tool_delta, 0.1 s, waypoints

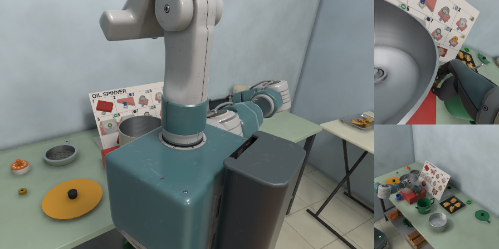R -36 601 1000, -16 99 -5, -30 0 95, 16, tips 12 31 123, 23 64 126, 4 60 125, -10 43 56, -22 42 51. Base. Camera 1488, 3 46 89, 100 -6 0

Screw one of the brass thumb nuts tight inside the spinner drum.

R501498500500500505484t513533485i497474489m500484492r500500500l501499500
